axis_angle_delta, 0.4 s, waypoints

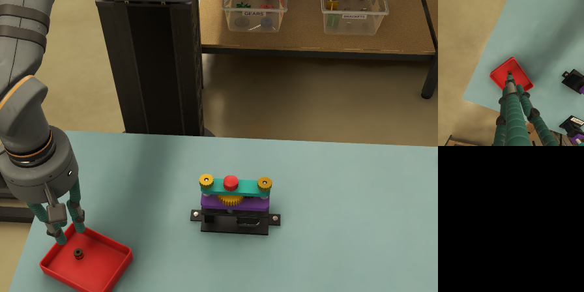R 701 15 100, 0 0 -100, -96 28 0, 24. Base. Camera 1154 320 857, -65 -7 -76, -8 100 -2

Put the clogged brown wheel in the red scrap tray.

position: 0.0 -0.1 2.9; rotation: -0.23 0.97 0.00 0.4; gripper: 7.2
base: 0.0 0.0 0.0
